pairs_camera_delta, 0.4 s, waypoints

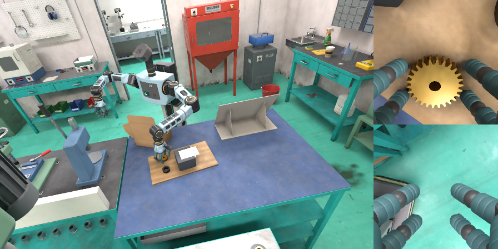R -719 -80 1660, 6 89 45, -93 -11 35, 30, tips 18 -23 131, 19 22 131, -19 23 131, -19 -23 131. L -154 221 1290, 13 80 58, -49 56 -67, 55, tips 19 36 131, 19 -35 131, -19 -37 131, -19 35 131. Base. Camera 936, -13 -80 -58

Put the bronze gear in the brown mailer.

R: position x=+0 y=+0 z=+0 rotation rx=+0.0 ry=+0.0 rz=+0.1 grip=-1 thumb thumb_x=+0 thumb_y=+1 thumb_z=-1 index index_x=+0 index_y=+0 index_z=+0 middle middle_x=+0 middle_y=+0 middle_z=+0 ring ring_x=+0 ring_y=+0 ring_z=+0 | L: position x=+0 y=+1 z=+1 rotation rx=+0.1 ry=+0.0 rz=-0.1 grip=-13 thumb thumb_x=+0 thumb_y=-6 thumb_z=+0 index index_x=+0 index_y=+7 index_z=+0 middle middle_x=+0 middle_y=+5 middle_z=+0 ring ring_x=+0 ring_y=-7 ring_z=+0 | base forward=+0 left=+0 turn_left=+0.0
